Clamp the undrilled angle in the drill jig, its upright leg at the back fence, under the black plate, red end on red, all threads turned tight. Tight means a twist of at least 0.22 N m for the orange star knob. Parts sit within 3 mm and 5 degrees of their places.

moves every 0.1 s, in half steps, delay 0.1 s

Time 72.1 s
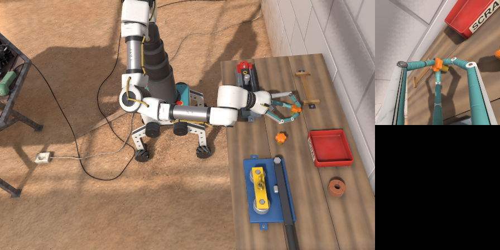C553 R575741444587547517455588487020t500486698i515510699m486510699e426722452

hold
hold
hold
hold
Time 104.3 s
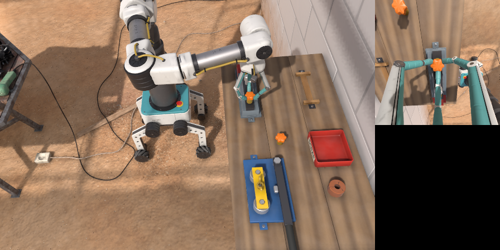C553 R533730454500600500422500563028t500480697i518509698m482512697e447667433

R497502508500654500500t498529489m538467477
R498500510500654500500t498530489
R498500510500654500500t498530489i469487487
R500500509500656500500t498530489
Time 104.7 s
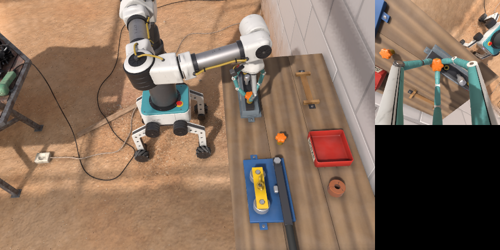C553 R533730454500600500498500600028t500479698i517508697m481511697e447667433

R500500509500656500500t498530489
R502498508500652500500t498531489m538470478
R502496508500628500500t498531489
R502494508500594500500t498531489
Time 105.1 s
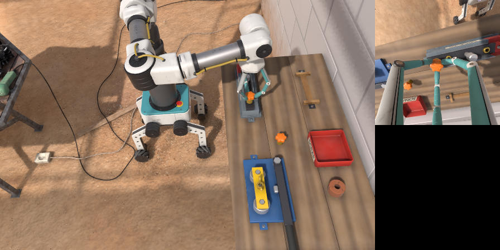C553 R533730455500600500580500560028t500479698i515509697m480510697e447668433

R499494507502556499500t498531489
R499494507502528499500t498531489m540471478
Rt498531489i473485488
Rt498532488
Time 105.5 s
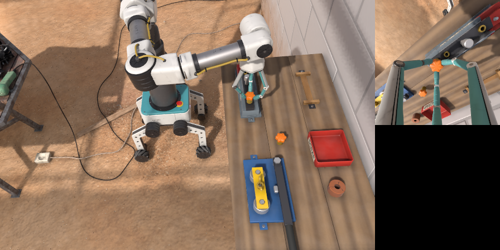C553 R533730455500600500592500538028t500479698i514510697m479509698e448668433

Rt498532488
Rt498532488i473484487
Rt499519494i483490493m526482489
R500496504500496500500t500503499i497498499m505497499
R500498504500490500500t500499500i501500500m499500500
R500498504500484500500t500499500i501501500m499501500
R499500503500474500500t500499500i502501500m500501500
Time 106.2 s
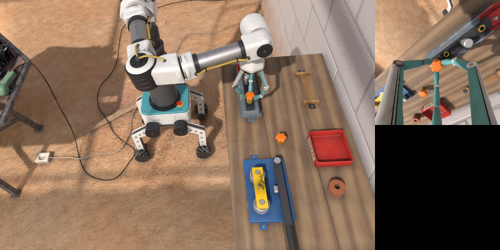C553 R533730455500600500591500541032t500476698i515510698m476510698e448668433

R499502503500456500500
R498502501500432500500
R498502501499400498500
R500500500499376498500
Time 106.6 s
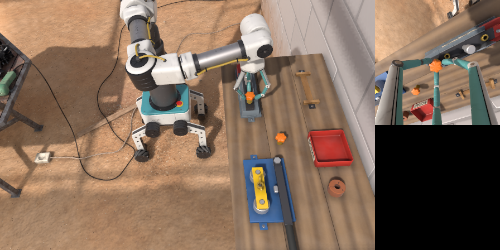C553 R533730456499600500577500564035t500475698i517511698m476511698e448668433

R500498500500360500500
R501498502500354500500t500502499m501499500
R499498503500352500500
R499498503500352500500t500503499
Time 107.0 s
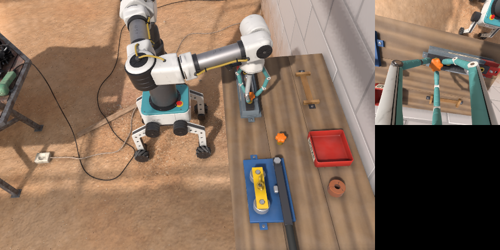C553 R533731455500600500509500600035t500474698i517512698m477510698e448668433

R496496502500352500500
R499496503500352500500t500504500
R499498503500352500500
R498498501500352500500t500504499i499496499e497492497
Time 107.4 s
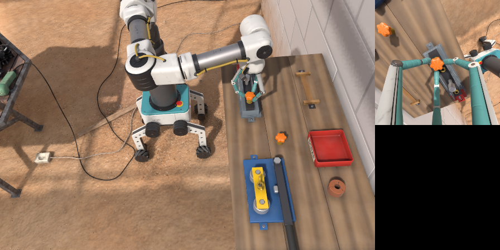C553 R533731455500600500432500573035t500475698i518514698m477510698e448668433

R498498501500352500500
R499496503500352500500i498495499
R499498503500352500500i497493499
R499498503502352499500t500501500
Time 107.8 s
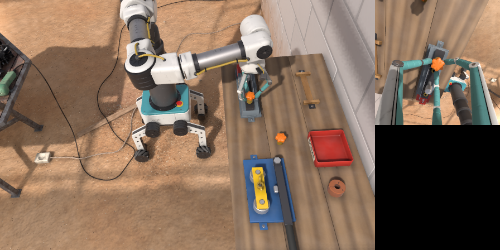C553 R533731455500600500400500509035t500477697i518515698m477510698e447667433

R501498502502352499500i497492499
R502496504502352499500i496491498
R500496504500350500500i496490498
R498496505500350500500t500499500i495492498
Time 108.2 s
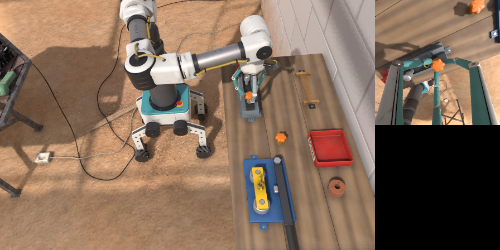C553 R533731454500600500435500424034t500477697i519513698m477510698e448667433

R498496505500350500500i495492498
R498496505502352499500i494492498
R499498507502352499500
R496496506500352500500
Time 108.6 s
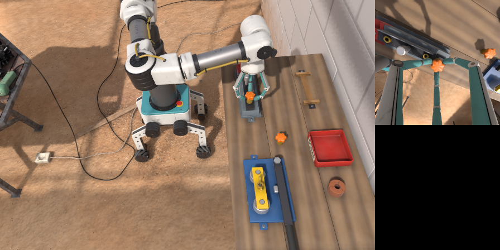C553 R534731454500600500503500400034t500476697i518511698m477510698e448667433

R496496506500352500500i495493497
R496496506500352500500
R495498504500352500500i495494497
R495498504500366500500t500500502i502500502m500504501
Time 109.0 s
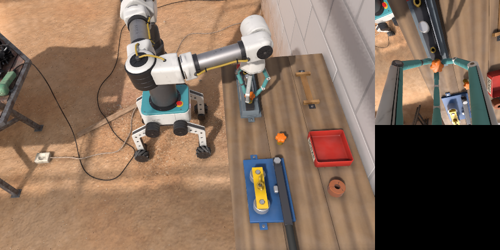C553 R534731455500600500583500444033t500476697i517509697m476510698e447667433

R495496502500402500500t500505502i504502502
R496496502500444500500t500506499i491495498m513496497
R498496501500482500500t500520493i472485489m530483489
R499498503500522500500t500526489i465480484m537478484
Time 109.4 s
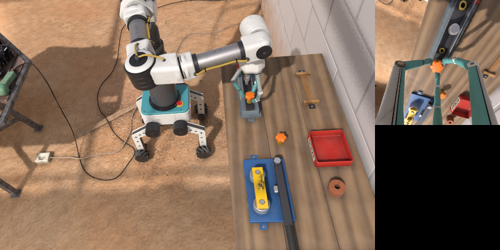C553 R533731455500600500600500492032t500478699i518510698m478513699e447667433

R499496503500572500500t500523491i470484487m533481486
R498496501500616500500
R498496501500642500500t500520493i472487488m528480488
R497496503500650500500i471487488
